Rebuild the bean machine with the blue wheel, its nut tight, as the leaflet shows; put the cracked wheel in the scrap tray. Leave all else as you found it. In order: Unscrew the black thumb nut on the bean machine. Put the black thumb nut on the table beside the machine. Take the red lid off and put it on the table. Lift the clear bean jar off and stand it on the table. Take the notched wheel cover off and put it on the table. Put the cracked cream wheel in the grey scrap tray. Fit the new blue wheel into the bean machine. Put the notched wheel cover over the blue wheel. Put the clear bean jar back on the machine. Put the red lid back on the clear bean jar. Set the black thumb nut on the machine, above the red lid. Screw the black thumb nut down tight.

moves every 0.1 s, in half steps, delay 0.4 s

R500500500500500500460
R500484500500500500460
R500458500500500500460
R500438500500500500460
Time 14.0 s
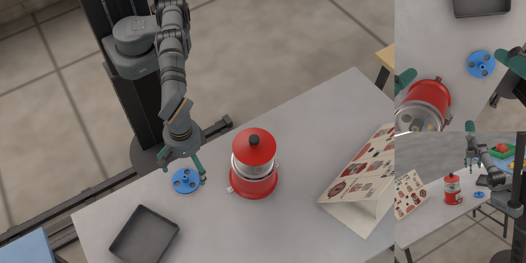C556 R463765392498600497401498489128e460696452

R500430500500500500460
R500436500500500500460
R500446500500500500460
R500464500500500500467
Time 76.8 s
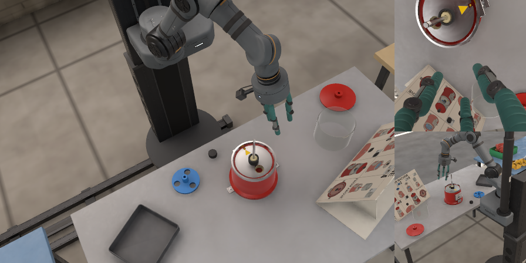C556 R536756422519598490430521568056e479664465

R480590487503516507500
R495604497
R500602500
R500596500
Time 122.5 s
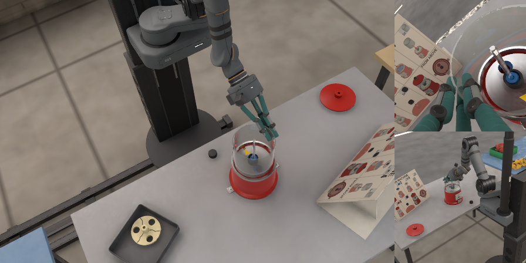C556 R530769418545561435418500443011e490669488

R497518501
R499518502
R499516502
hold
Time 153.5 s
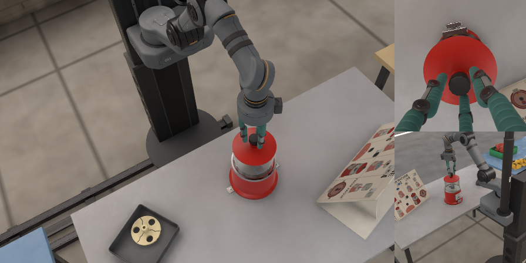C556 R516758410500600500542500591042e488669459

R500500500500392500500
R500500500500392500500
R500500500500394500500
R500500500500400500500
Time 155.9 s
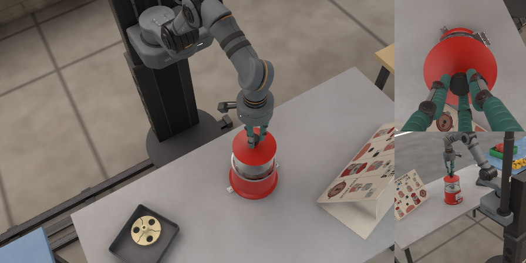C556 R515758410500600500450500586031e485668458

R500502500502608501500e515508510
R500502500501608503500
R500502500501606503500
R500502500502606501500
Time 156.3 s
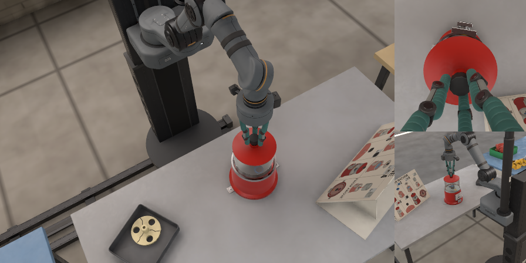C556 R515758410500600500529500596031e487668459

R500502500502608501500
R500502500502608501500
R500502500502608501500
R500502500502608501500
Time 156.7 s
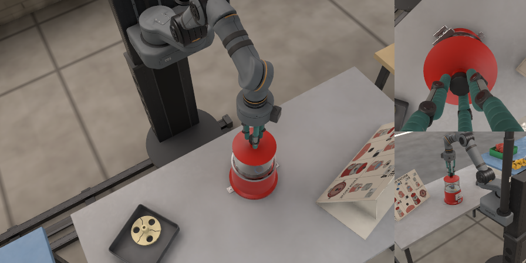C556 R515758410500600500590500544031e490670461

R500500500502608501500
R500500500502608501500
R500500500502608501500
R500500500502608501500
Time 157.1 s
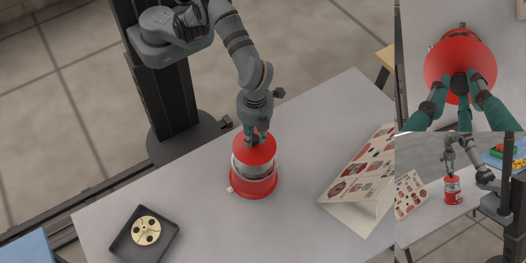C556 R515758410501600499593499464031e491671462

R500500500502608501500
R500500500502606501500
R500500500502606501500
R500500500502608501500
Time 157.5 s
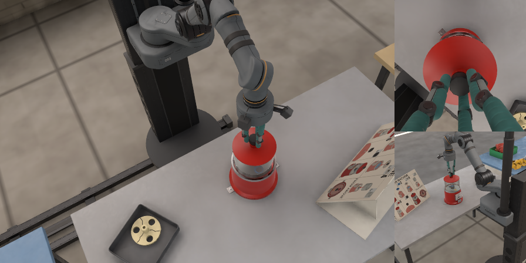C556 R515758410500600499546499411031e493672463

R502500501502608501500
R502500501502600501500e507518504
R502500501502562501500
R500500500502522501500
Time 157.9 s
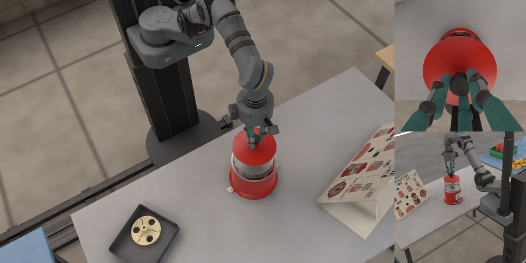C556 R515758410500600499457499410031e494674464

hold
hold
R500500500503500499511
hold
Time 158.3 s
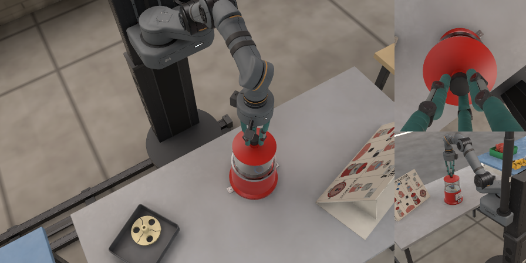C556 R515758410500600499411500454031e495677465

hold
R500502500500498500500
R502500501500492500500
R502500501500454500500
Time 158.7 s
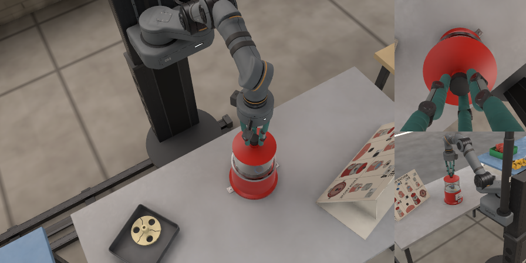C556 R515758410500600500409500458033e495677465

R500500500500414500500
R498500499500396500500
R500500500500392500500
R500500500501392498500
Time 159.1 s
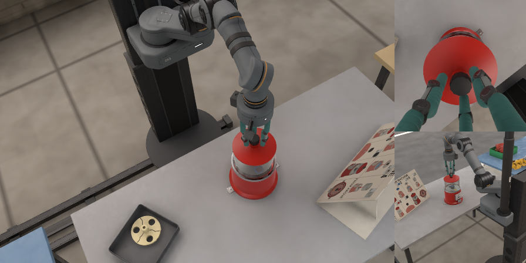C556 R515758410500600500412500452042e495677464

R500500500501392498500
R500500500501392498500
R500500500501392498500
R500498500498394499500
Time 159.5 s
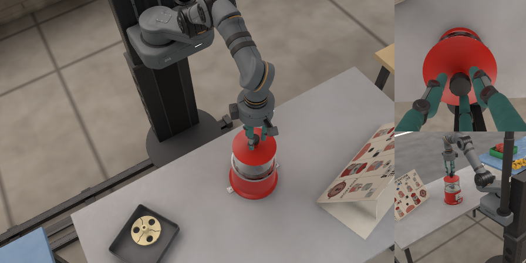C556 R516758410500600500473500404042e494675464

R500500500498394499500
R499500502501392498500
R500500500501392498500
R498500499500392500500
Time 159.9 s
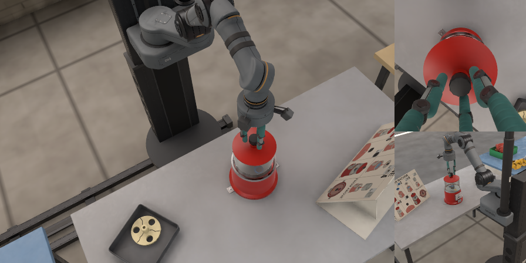C556 R515758410500600500552500414042e493673462

R499500502500392500500
R500500500501394498500
R500500500501394498500e496500495
R498500499500392500500
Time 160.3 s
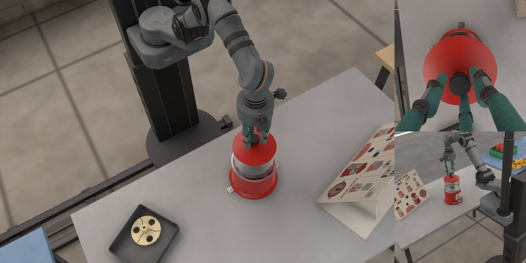C556 R515758410500600500595500470042e491670462

R502500501500392500500
R500500500500392500500
R498500499500392500500
R500500500500394500500
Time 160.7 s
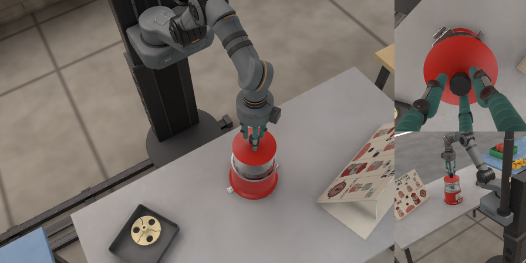C556 R515758410500600500582500558042e489669461

R500500500501394498500
R500500500503392499500
R500500500500392500500
R500500500500392500500
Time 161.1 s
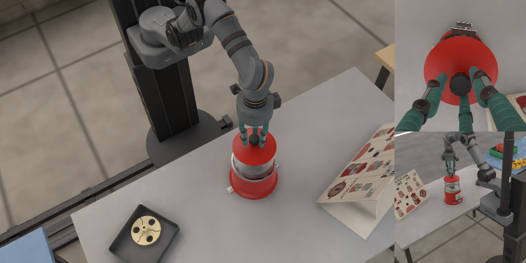C556 R515758410500600499523501597042e487669460

R499500502500392500500
R500500500501392498500
R500500500501400498500
R500500500500440500500
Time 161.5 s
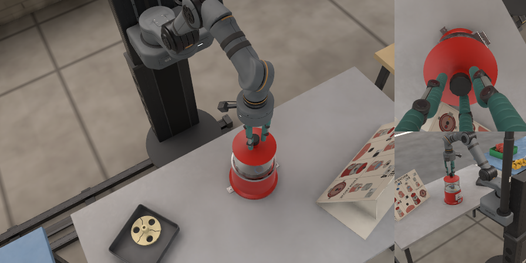C556 R515758410500600500436500577042e485668458

R500500500500480500500
hold
R500500500500500500477
hold
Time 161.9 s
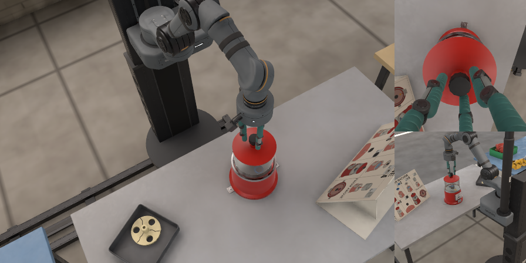C556 R515758410500600500402500518042e483668456

hold
hold
hold
hold
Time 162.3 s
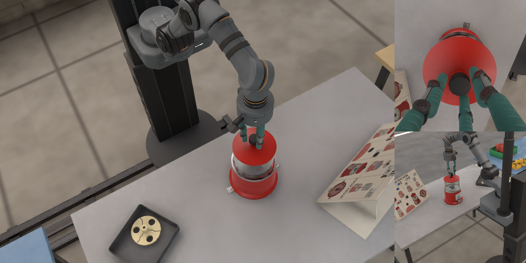C556 R515758410500600500400500508039e483668456

R500500500500508500500
R500500500500546500500
R500502500500586500500
R500502500500604500500
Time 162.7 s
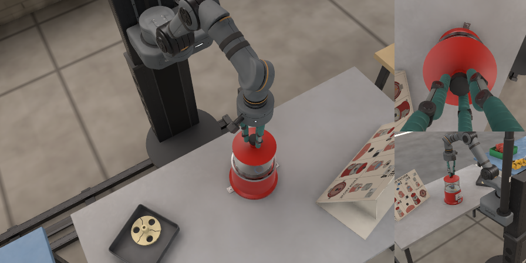C556 R515758410500600500400500508031e483668456

R500502500500608500500e515500510
R500502500499608502500
R500502500499608502500
R500502500500608500500
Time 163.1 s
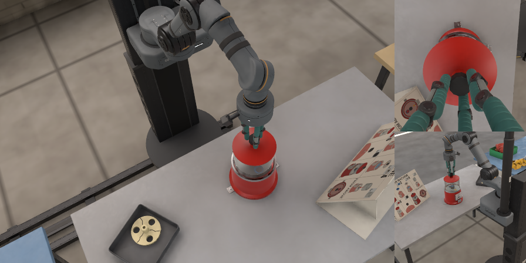C556 R515758410500600500409500541031e484668457

R500502500502608501500
R500502500501608503500
R500502500501608503500
R500502500502608501500
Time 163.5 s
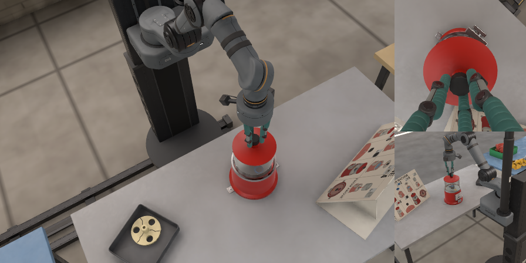C556 R515758410500600500478500598031e486668459

R500502500502606501500
R500502500501606503500
R500502500501608503500
R500502500502608501500
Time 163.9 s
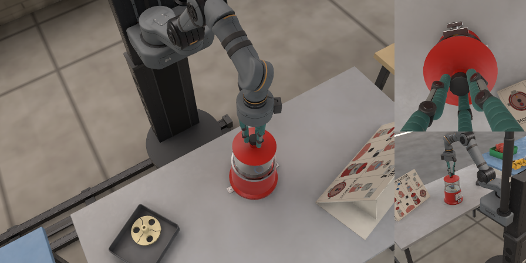C556 R515758410500600500548500588031e488669460

R500502500502608501500
R500502500502608501500
R500500500502608501500
R500500500502608501500
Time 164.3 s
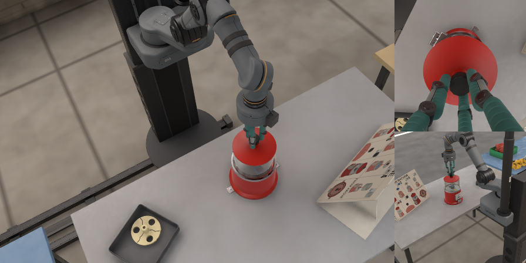C556 R515758410501600499599500515031e490670461

R500500500502608501500
R500500500502608501500
R500500500502608501500e511516502
R500500500502608501500
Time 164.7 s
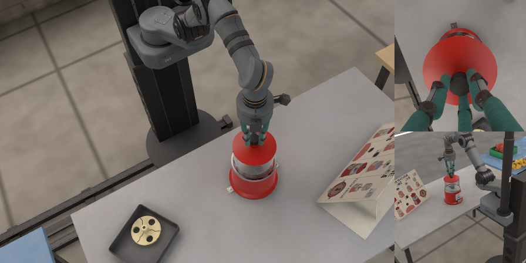C556 R515758410500600499578499437031e491671462

R502500501502608501500
R502500501502606501500
R502500501502606501500
R502500501502608501500
